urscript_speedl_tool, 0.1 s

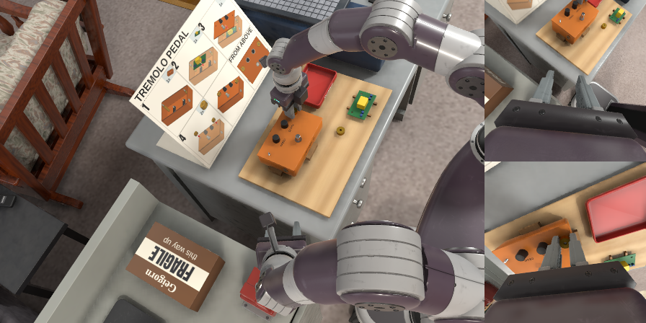R -59 997 633, 0 100 0, 64 0 77, 19. L -87 901 271, -1 73 68, 100 1 1, 44. Base. Camera 1827, -18 88 44, 98 19 0

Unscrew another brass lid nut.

speedl(in_tool([0.000, 0.000, 0.000, 0.00, 0.00, 1.19]), a=5) # right
rq_move(172) # right
speedl(in_tool([0.000, 0.000, 0.000, 0.00, 0.00, 0.00]), a=5) # left
rq_move(136) # left
set_base([0.000, 0.000, 0.00])
